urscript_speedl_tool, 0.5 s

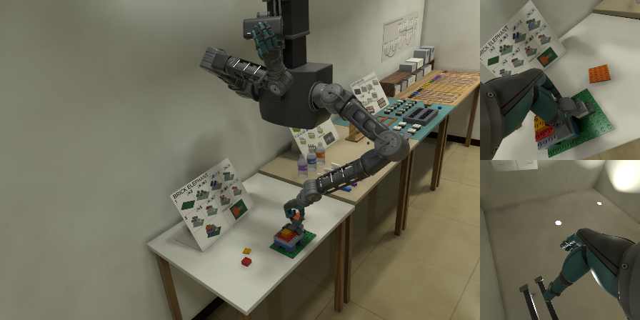R 36 162 1270, -38 -91 20, 10 -25 -96, 96, tips 15 -12 123, 21 106 124, 4 106 125, -13 107 122. L 145 998 1354, 1 100 -1, 75 -2 -66, 16, tips 15 -24 124, 16 -65 125, 7 -45 63, -10 -42 56. Base. Camera 1862, -5 44 90, 99 11 0

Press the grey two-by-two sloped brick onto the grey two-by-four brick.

speedl(in_tool([0.000, 0.000, 0.000, 0.00, 0.00, 0.00]), a=5) # right
rq_move(0) # right
set_thumb([0.000, 0.000, 0.000]) # right
set_index([0.000, 0.000, 0.000]) # right
set_middle([0.000, 0.000, 0.000]) # right
set_ring([0.000, 0.000, 0.000]) # right
speedl(in_tool([-0.006, 0.006, 0.003, 0.00, 0.00, 0.00]), a=5) # left
rq_move(254) # left
set_thumb([0.000, 0.000, 0.000]) # left
set_index([0.000, 0.000, 0.000]) # left
set_middle([0.000, 0.000, 0.000]) # left
set_ring([0.000, 0.000, 0.000]) # left
set_base([0.000, 0.000, 0.000])
